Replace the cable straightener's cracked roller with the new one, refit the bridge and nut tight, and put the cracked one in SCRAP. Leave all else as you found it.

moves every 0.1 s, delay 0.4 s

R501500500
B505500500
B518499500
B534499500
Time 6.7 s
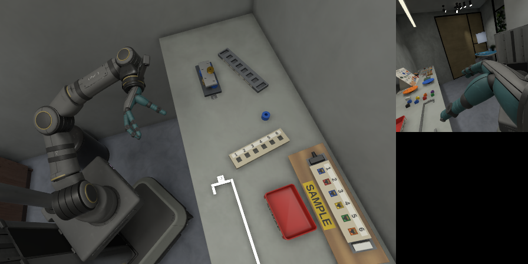C564 R453623318569538438444474422081t513490603i518589604m503590605e368634332

B545498500
B545498500
B536499500
B521500500
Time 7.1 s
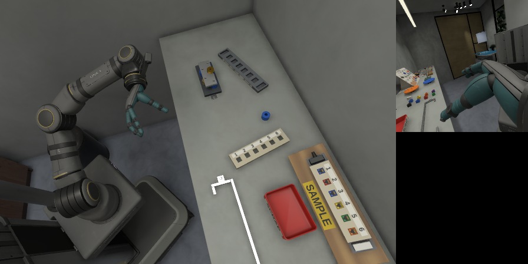C564 R456622321569538438444475421081t513490603i518589604m503590605e371635334

hold
hold
hold
hold
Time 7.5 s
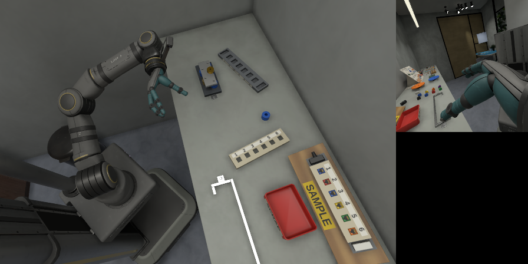C564 R469623335569538438444474422081t513490603i518589604m503590605e383635347

hold
R501499500
R499496501501498500500
R497491502503495501500
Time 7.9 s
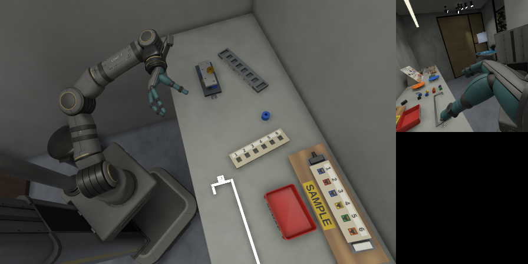C564 R469623335569538438443474422081t513490603i518589604m503590605e384635348

R495484503504491501500
R493477504506487501500
R491471505507483502500
R490466504509479503500
R490462502510476503500
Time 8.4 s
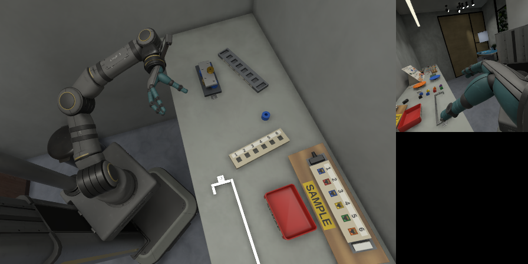C564 R468622335570539440446475420081t513490603i518589604m503590605e383634347

R492461499510473504500
R495461497510471505500
R500462495510469506500
R507466493510467506500
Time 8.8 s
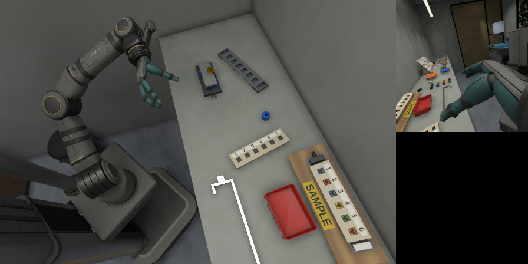C564 R465612338579545459464482409081t513490603i518589604m503590605e376627341

R515472493509467507500e501472446
R523481496507466507500e511472445
R531491501505467508500e521474447
R538502508503467508500e529477454
